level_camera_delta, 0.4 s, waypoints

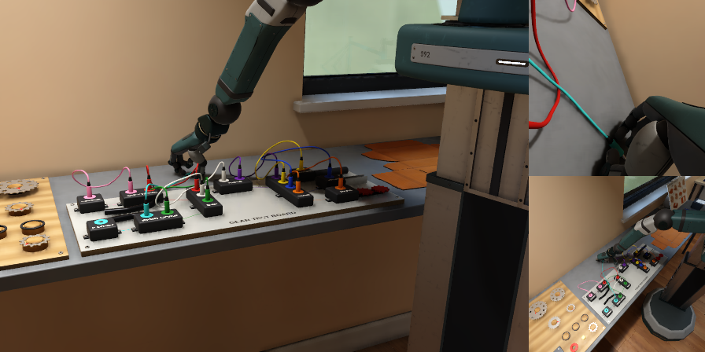R -185 426 1311, 5 97 25, -89 -7 45, 7, tips 17 31 106, 18 63 108, 6 43 74. Base. Camera 426, 1 31 95, 100 -2 0

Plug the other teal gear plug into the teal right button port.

R500504500500500500493t500505500i501491500m500500500 B500500500
